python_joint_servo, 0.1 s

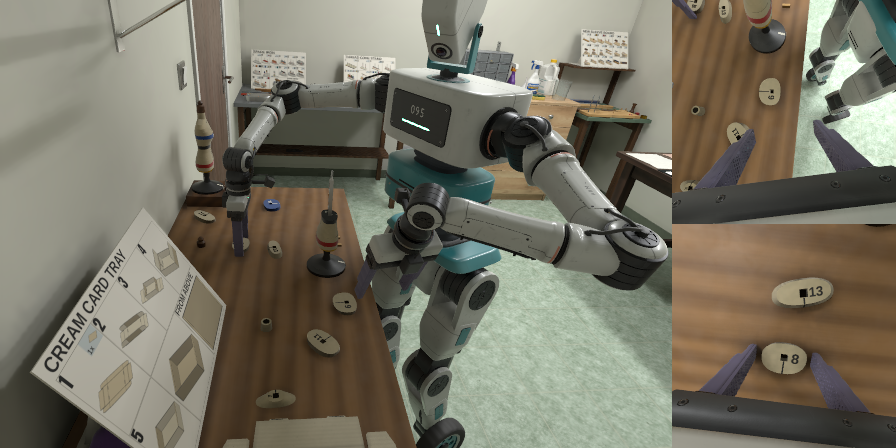R joints 82 43 -106 83 -94 68 -110, 506 -268 14, 0 0 -100, 46 89 0, 87. L joints 52 68 -56 121 -85 81 -52, 358 212 141, -6 -38 -92, -98 17 0, 93. Torso joints 403. Base. Camera 821 744 667, -47 -74 -48, -86 50 7
right.servo_j([1.426, 0.751, -1.852, 1.457, -1.640, 1.183, -1.928])
right.gripper.move(0.087)
left.servo_j([0.907, 1.180, -0.974, 2.112, -1.479, 1.417, -0.907])
left.gripper.move(0.093)
torso.move(0.403)
base.move(0.000, 0.000, 0.000)

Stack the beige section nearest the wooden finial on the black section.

right.gripper.move(0.047)
